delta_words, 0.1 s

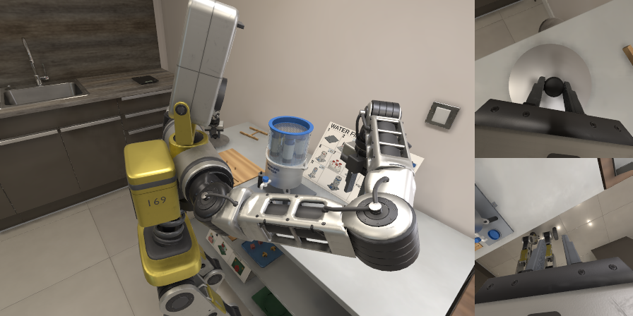R 311 414 517, 0 100 0, 39 0 -92, 32. L -117 730 1437, 1 90 44, 100 -1 -1, 35. Base. Camera 767, 1 53 85, 100 -3 0

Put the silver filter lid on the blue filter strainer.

L right 0 tipaway 0 close 33
